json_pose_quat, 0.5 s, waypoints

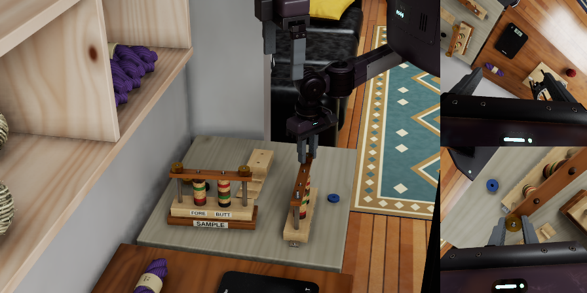R 278 -189 136, 0 0 -100, 95 33 0, 27. L 504 175 586, 0 0 -100, 0 100 0, 110. Base. Camera 902 1121 1014, -25 -83 -50, -95 31 -4
{"right": {"position": [0.278, -0.189, 0.136], "rotation": [0.000, -0.580, -0.814, 0.000], "gripper": 0.027}, "left": {"position": [0.504, 0.175, 0.586], "rotation": [0.001, 0.000, -1.000, 0.000], "gripper": 0.110}, "base": [0.000, 0.000, 0.000]}

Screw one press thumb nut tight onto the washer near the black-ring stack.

{"right": {"position": [0.277, -0.189, 0.136], "rotation": [0.001, -0.841, -0.541, 0.000], "gripper": 0.000}}
